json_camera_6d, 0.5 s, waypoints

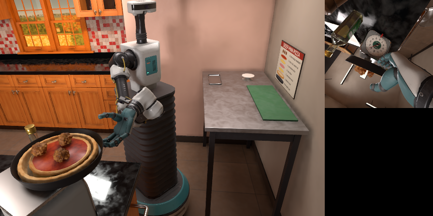R -209 73 774, -61 6 -79, -7 99 13, 73, tips 15 3 124, 21 91 125, 4 90 125, -13 91 121, -27 92 108. Base. Camera 740, -5 -89 -46
{"arm": {"position": [-0.209, 0.073, 0.774], "rotation": [-0.791, -0.131, 0.597, -0.066, 0.989, 0.129], "gripper": 0.073, "thumb": [0.015, 0.003, 0.124], "index": [0.021, 0.091, 0.125], "middle": [0.004, 0.090, 0.125], "ring": [-0.013, 0.091, 0.121], "little": [-0.027, 0.092, 0.108]}, "base": [0.000, 0.000, 0.000]}

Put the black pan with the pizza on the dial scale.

{"arm": {"position": [-0.210, 0.049, 0.759], "rotation": [-0.789, -0.131, 0.600, -0.069, 0.990, 0.126], "gripper": 0.073, "thumb": [0.015, 0.003, 0.124], "index": [0.022, 0.091, 0.125], "middle": [0.004, 0.091, 0.125], "ring": [-0.013, 0.091, 0.121], "little": [-0.027, 0.092, 0.108]}, "base": [0.000, 0.000, 0.000]}
